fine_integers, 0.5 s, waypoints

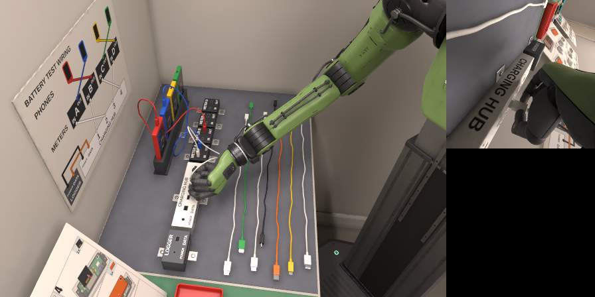R 466 -368 53, 73 -60 -34, 61 79 -10, 4, tips 17 33 107, 18 59 108, 6 45 62, -10 43 56. Base. Camera 703 194 824, -36 -59 -73, -85 52 0
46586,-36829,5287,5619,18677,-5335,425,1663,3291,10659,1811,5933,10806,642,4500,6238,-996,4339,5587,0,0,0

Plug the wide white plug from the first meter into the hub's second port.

46578,-37390,4263,5630,18747,-5398,0,2031,5136,9586,2297,3961,9415,645,4428,6291,-990,4267,5539,-7,0,-4
